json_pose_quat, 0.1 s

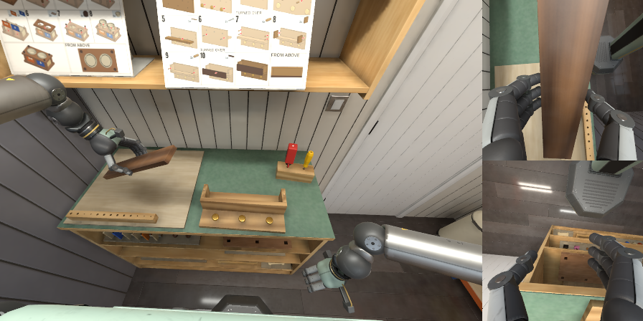R 261 -279 901, -1 0 -100, -20 98 1, 83, tips 0 -51 145, 23 50 147, 0 49 147, -23 50 147. L 554 414 1163, 0 -47 -88, -99 14 -7, 64, tips 0 43 145, 23 -39 147, 0 -39 147, -23 -39 147. Base. Head 2 47. Camera 135 4 1643, 68 3 -73, 4 -100 0
{"right": {"position": [0.261, -0.279, 0.901], "rotation": [0.004, 0.099, -0.995, -0.002], "gripper": 0.083, "thumb": [0.000, -0.051, 0.145], "index": [0.023, 0.050, 0.147], "middle": [0.000, 0.049, 0.147], "ring": [-0.023, 0.050, 0.147]}, "left": {"position": [0.554, 0.414, 1.163], "rotation": [0.161, 0.631, -0.736, 0.184], "gripper": 0.064, "thumb": [0.000, 0.043, 0.145], "index": [0.023, -0.039, 0.147], "middle": [0.000, -0.039, 0.147], "ring": [-0.023, -0.039, 0.147]}, "base": [0.000, 0.000, 0.000], "head": [0.040, 0.820]}

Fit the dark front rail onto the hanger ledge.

{"right": {"middle": [0.000, 0.050, 0.147]}, "left": {"position": [0.552, 0.405, 1.168], "rotation": [0.207, 0.597, -0.738, 0.238], "gripper": 0.049, "thumb": [0.000, 0.011, 0.137], "index": [0.023, -0.020, 0.144], "middle": [0.000, -0.020, 0.144], "ring": [-0.023, -0.020, 0.144]}, "head": [0.038, 0.820]}
